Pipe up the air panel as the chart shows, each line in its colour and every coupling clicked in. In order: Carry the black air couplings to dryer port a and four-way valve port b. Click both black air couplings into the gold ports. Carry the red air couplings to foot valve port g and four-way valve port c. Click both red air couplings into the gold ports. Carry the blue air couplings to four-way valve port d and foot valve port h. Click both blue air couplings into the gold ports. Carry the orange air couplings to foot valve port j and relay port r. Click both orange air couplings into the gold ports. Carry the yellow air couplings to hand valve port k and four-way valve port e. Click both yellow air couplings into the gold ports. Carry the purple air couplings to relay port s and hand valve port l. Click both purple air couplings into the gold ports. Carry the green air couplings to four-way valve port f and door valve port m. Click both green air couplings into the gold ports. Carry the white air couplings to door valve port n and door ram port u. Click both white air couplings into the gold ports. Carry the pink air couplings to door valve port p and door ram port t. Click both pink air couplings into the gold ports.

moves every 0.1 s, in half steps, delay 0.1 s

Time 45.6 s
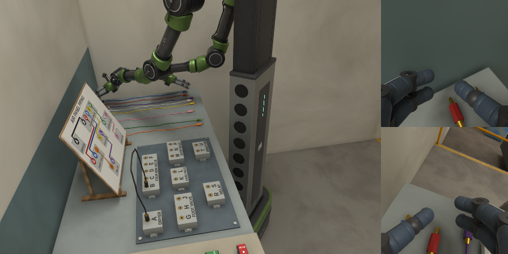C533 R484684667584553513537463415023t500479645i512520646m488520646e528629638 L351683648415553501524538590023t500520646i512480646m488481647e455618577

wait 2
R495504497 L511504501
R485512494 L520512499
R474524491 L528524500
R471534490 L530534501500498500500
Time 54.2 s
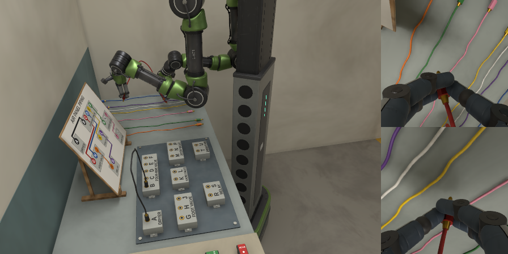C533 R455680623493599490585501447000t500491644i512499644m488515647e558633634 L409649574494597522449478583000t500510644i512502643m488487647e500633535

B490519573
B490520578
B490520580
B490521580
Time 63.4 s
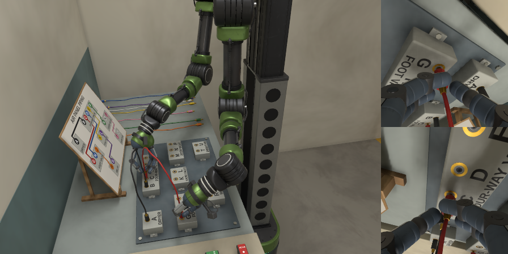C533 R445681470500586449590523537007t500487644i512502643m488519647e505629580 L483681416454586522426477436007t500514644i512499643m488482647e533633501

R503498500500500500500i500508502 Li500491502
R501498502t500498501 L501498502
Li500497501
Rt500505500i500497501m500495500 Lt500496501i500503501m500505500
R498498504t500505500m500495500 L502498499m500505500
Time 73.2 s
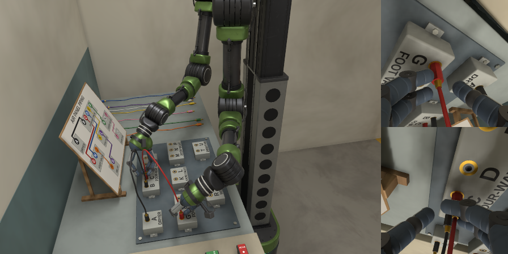C533 R443682468499586450590523538016t500480646i512504641m488522647e503628577 L481681417454586521427477436021t500518644i512480646m488480646e533633502

R511470551i500529506 L546452490t500504502i500499501m500500501
R501468564506502498500i500502501m500499500 L547430497488504502500m500499501
R497480571515506496500i500488498 L537412513475506505500
R494492570522508495500i500484498 L521398532464510507500
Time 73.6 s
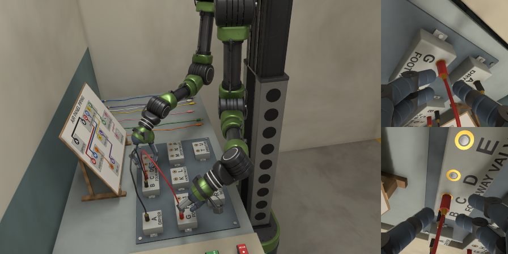C533 R445678475500587450590522538031t500480646i512536649m488520647e506630583 L487675415453586520427475436019t500518645i512482646m488482646e532633502

R494502570526510494500i500489498 L505388543456514510500
R495506569528510493500 L490382545455518512500
R497508568528510493500 L481384542456522513500
R497508568529510491500 L471390537458524515500
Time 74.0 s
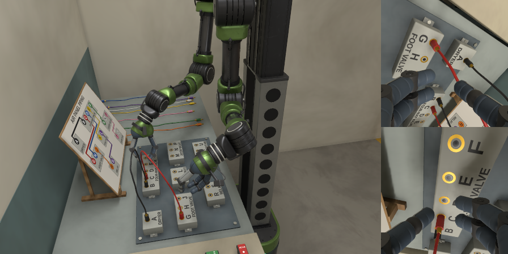C533 R443678487501593463592513536023t500480646i512520647m488519647e507631586 L488656421450586502424457450022t500520646i512481647m488481646e532631512

R495508569529510491500 L463396536459528516500
R495508569530510493500 L454404533462530516500
R495508569530510493500 L448410531463532515500
R495508569530510493500 L443418529463532515500
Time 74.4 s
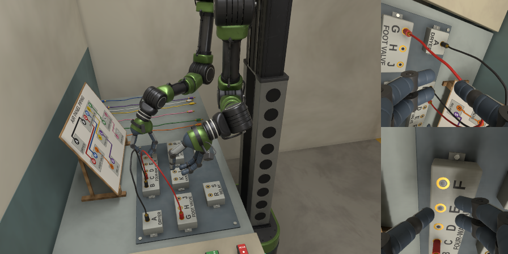C533 R443680498503598478595504532023t500480646i512520647m488519647e507631587 L482639426442581491423442473022t500520646i512481647m488481646e533630518

R495506572529510491500 L437426527465534514500
R495506575531510490500 L431434526465536514500
R495506575531512490500 L422442529466536513500
R496506576534512490500 L415450529466538510500
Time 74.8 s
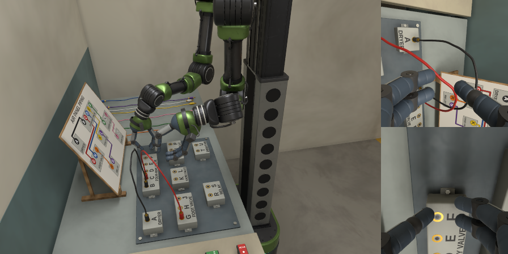C533 R442681510507600494596494526023t500480646i512520647m488519647e507631587 L471628430435575487425434500022t500520646i512481647m488481646e535630516

R496506576534512490500 L408456533465536505500
R496506573532510491500 L408464533466534503500
R497506565528510493500 L416472534469528500500
R500504550520506493500 L437480527477520501500
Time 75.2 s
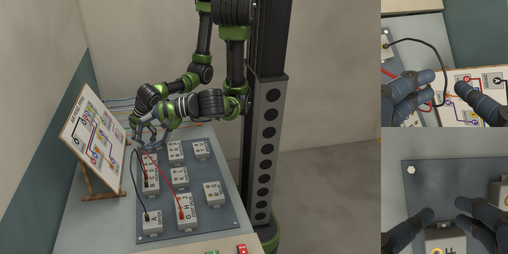C533 R441682522513599511597485518023t500480646i512520647m488519647e505631586 L456621435431571487429435527022t500520646i512481647m488481646e538632509

R502502530513504497500 L463488518487512500500
L485494510
hold
hold
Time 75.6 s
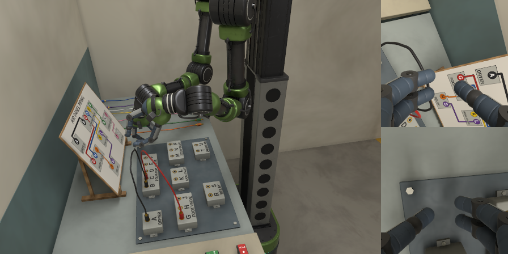C533 R441683527515597518597482515023t500480646i512520647m488519647e505631586 L450619437430570486431438537022t500520646i512481647m488481646e538632505

hold
hold
hold
L504498502
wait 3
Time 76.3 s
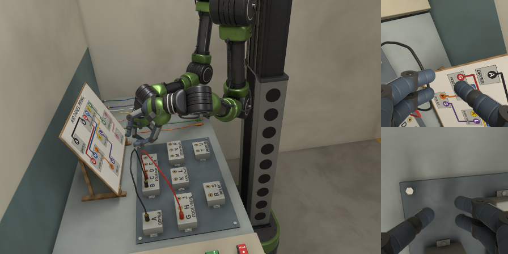C533 R441683527515597518597482515023t500480646i512520647m488519647e505631586 L450619437430570486431438537022t500520646i512481647m488481646e538632505

hold
B500499497
B501496489
B503492477
B505488465
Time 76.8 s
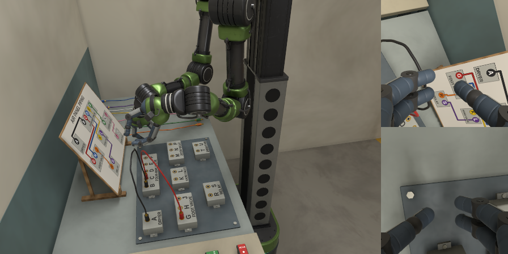C533 R440682530515597518598482513023t500480646i512520647m488519647e505631587 L448619439429570488432437538022t500520646i512481647m488481646e537632506

B506485453
B507482443
B508479435
B509476428
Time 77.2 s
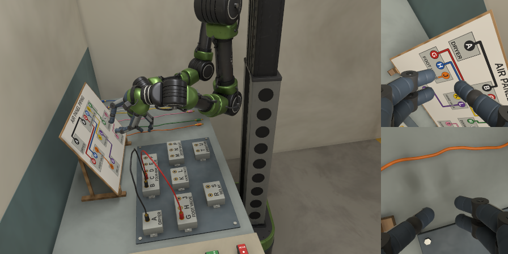C533 R435683552518597515598482499023t500480646i512520647m488519647e507631598 L429619461428570498438438548022t500520646i512481647m488481646e529632513

B509474423
B509473420
B509473419
B509474420
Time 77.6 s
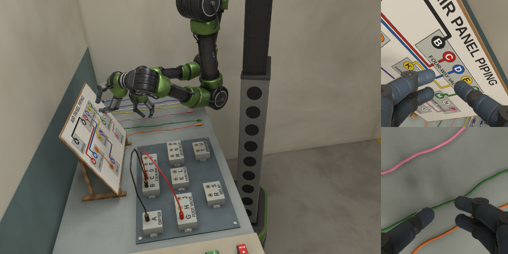C533 R433683582520597512596482480023t500480646i512520647m488519647e514631615 L410619495429570512448438559022t500520646i512481647m488481646e517632527

B508475423
B508476429
R503498500500500500500 B507479436
B507482444
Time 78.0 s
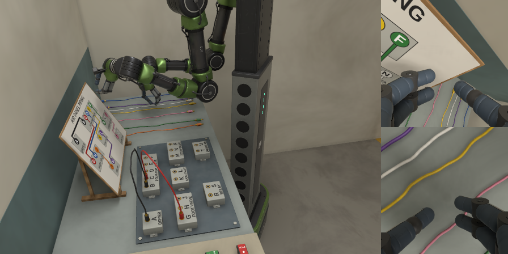C533 R440683620523597506588482457023t500480646i512520647m488519647e525631630 L396619541434570529464438570022t500520646i512481647m488481646e508632544

B505485454
B504488465
B503493478
B502497490
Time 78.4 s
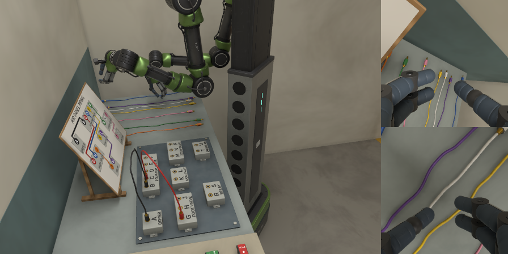C533 R446683637523597503583482447023t500480646i512520647m488519647e533631639 L394619564438570536473438573022t500520646i512481647m488481646e505632556

L501500494500500500500
R499500496 L499500496
hold
hold
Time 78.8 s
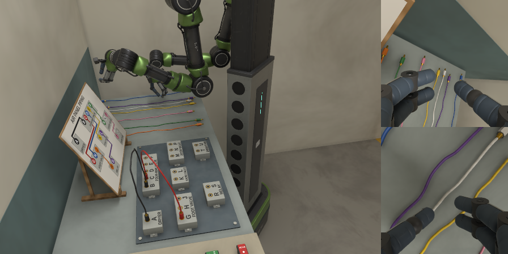C533 R447683639523597503582482445023t500480646i512520647m488519647e534631640 L393619567439570537474438574022t500520646i512481647m488481646e504632557

hold
R511500509502502496500 L491512520494504502500
R518500519505504491500 L477528540487508506500
R527500529508506485500 L458548569479512510500
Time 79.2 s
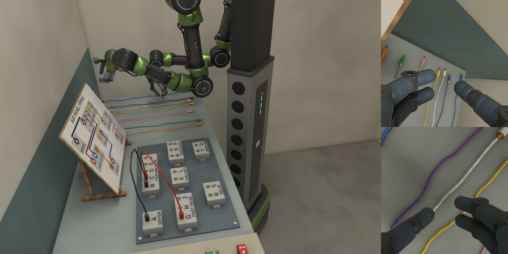C533 R447683640524597503581481445023t500480646i512520647m488519647e534631640 L392620568439570537475439575022t500520646i512481647m488481646e504632557

R534500537510508481500 L448562588473516512500
R539502543512508480500 L444570601469516513500
R541502546512510477500 L444574607466518515500
R543502548512510477500 L446576610464518517500
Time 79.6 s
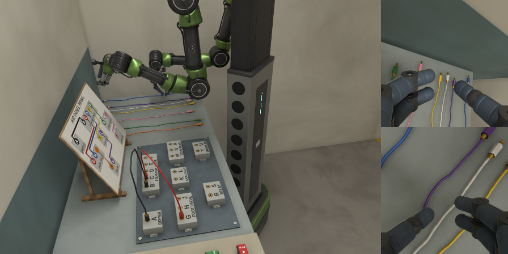C533 R453683646534594507577477440023t500480646i512520647m488519647e533630640 L384630581438572531484449585022t500520646i512481647m488481646e502633554

R544502547514510476500 L446576610464518517500
R543502545514510476500 L447578612464516517500
R543502545514510476500 L447578612464516517500
R543502545512510477500 L449578613463516518500
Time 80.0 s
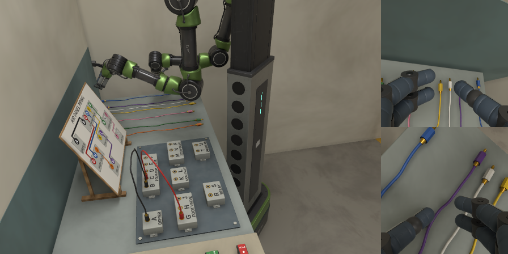C533 R459683653547588511570471434023t500480646i512520647m488519647e532630641 L375643598434571523496466594022t500520646i512481647m488481646e495633552

R544502547512510477500 L450578612464516520500
R544502547512510477500 L452578614464516520500
R544502547514510476500 L452578614466514518500
R543500545512508474500 L453576615464514517500
